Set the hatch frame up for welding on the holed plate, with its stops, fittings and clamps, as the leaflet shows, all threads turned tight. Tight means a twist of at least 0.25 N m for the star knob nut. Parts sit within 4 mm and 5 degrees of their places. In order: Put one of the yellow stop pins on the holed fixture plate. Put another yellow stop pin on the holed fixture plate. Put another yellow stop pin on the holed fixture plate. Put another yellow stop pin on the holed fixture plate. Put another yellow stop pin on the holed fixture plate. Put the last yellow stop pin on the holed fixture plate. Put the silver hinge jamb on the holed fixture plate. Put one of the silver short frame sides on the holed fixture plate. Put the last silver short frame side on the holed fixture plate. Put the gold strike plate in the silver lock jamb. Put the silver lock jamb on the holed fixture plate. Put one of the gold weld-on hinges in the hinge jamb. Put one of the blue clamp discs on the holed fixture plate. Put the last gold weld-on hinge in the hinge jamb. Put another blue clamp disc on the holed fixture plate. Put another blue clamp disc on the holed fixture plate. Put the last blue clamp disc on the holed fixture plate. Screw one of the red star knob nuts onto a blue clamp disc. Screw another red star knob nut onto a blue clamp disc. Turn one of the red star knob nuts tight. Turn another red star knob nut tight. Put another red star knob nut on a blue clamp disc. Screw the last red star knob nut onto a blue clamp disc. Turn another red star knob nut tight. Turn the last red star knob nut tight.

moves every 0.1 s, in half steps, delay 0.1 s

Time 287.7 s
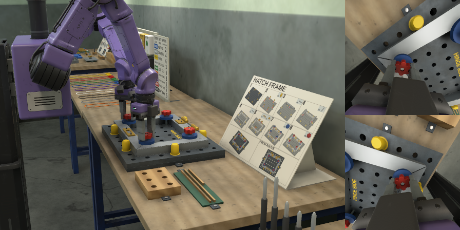C517 R476628601500600500427500432037e446499574 L453628663500600499588500453037e417529725

R500500497500650500500 L501500501501642499500
R500500497500650500500e467500553 L501500501501642499500
R500500497500650500500 L501500501501644499500
R500500497500650500500 L501500501501644499500
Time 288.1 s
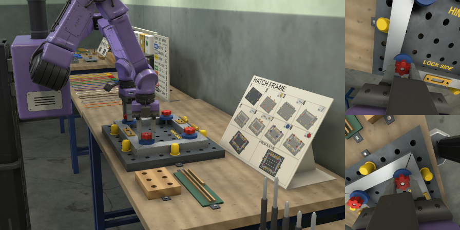C517 R476628601500600501401500514037e440499584 L453628663500600500524500403037e417528724

R500500497500650500500e467508553 L501500501501644499500
R500500497500640500500 L501500501501634499500
R500500497500602500500 L501500501500598497500
R500500497500560500500
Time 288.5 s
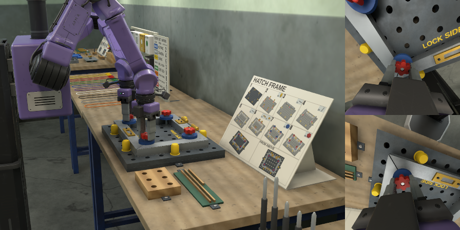C517 R476628601500600501436500576037e436500591 L453628663500600500456500410037e417527723

hold
hold
hold
hold
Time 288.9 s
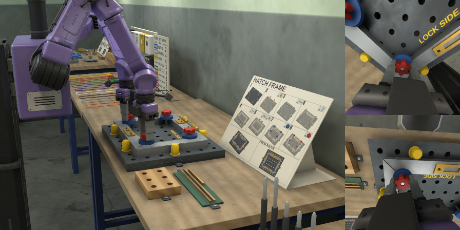C517 R476628601501600501445500584037e435500593 L453628663500600500447500416037e417527723

R500500500500500500500
L500500500500500500500
hold
hold
R500500500500500500500
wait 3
R500500500500498500512 L500500500500500500512
